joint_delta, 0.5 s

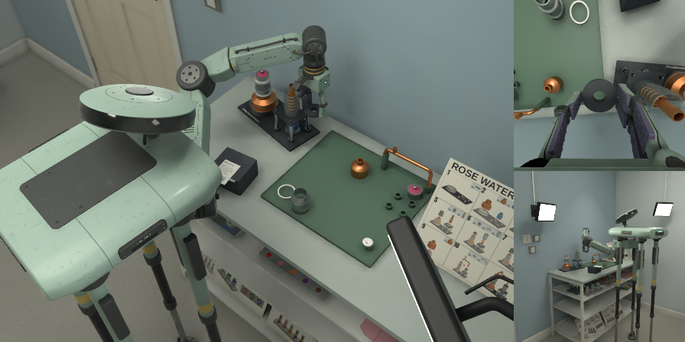R joints -54 113 75 91 -114 -103 -44, 721 29 215, 0 -1 -100, -1 100 -1, 56. Torso joints 597. Base. Camera -257 -909 1442, 41 53 -75, 74 -67 -7

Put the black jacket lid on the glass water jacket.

R466518489358522433661490 B500500500
